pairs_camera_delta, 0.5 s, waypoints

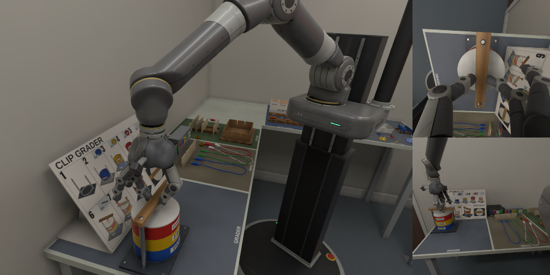R -135 152 639, -6 91 41, -96 -16 22, 21, tips 0 -23 176, 30 94 176, 0 21 177, -30 98 176. Base. Camera 601, 5 -91 -42

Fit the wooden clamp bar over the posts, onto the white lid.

position x=+0 y=+2 z=+1 rotation rx=+0.0 ry=+0.2 rz=+0.0 grip=+10 thumb thumb_x=+0 thumb_y=-5 thumb_z=+0 index index_x=+0 index_y=+0 index_z=+0 middle middle_x=+0 middle_y=+6 middle_z=+0 ring ring_x=+0 ring_y=+1 ring_z=+0 | base forward=+0 left=+0 turn_left=+0.0
